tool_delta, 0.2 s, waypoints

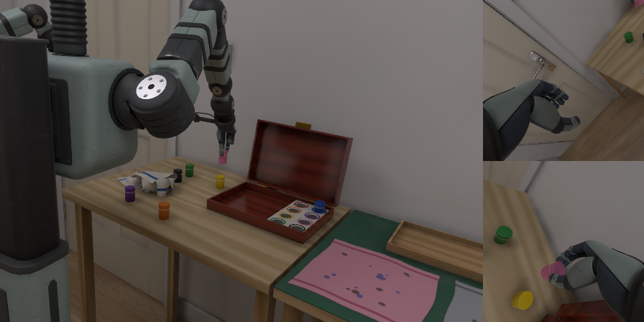R -34 356 1237, 1 100 1, 20 -1 98, 22, tips 13 22 105, 20 56 105, 5 57 105, -9 35 48. L -520 210 1315, 0 100 0, -60 0 -80, 36, tips 13 -15 104, 18 -64 105, 4 -64 105, -10 -64 102. Base. Camera 470, 2 30 95, 100 -8 0

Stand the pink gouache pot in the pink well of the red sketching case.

R444421500501500504485t501513497i499494498m500493498r500500500 L500500500500499498501t500501500i500499500m500499499 B500500500
